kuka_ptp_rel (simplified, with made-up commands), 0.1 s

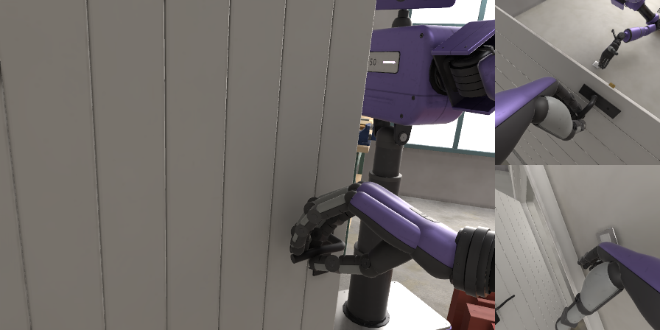R joints 6 26 -24 139 17 -44 70, 626 -59 1106, 33 85 -41, 92 -18 35, 168, tips 26 -18 216, 37 182 218, 7 183 219, -22 184 213, -49 181 180. L joints 55 80 -76 71 4 70 51, 709 668 1022, 52 -56 -65, -13 70 -71, 5, tips 27 -67 216, 37 -95 218, 7 -102 218, -22 -95 213, -48 -99 191. Torso joints 522. Camera 1041 1206 1347, -32 -91 -26, -95 32 5

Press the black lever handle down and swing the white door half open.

L: PTP_REL {A1 0.31, A2 -0.78, A3 0.17, A4 -2.48, A5 -0.75, A6 2.38, A7 0.47}
L: GRIP(0.0)
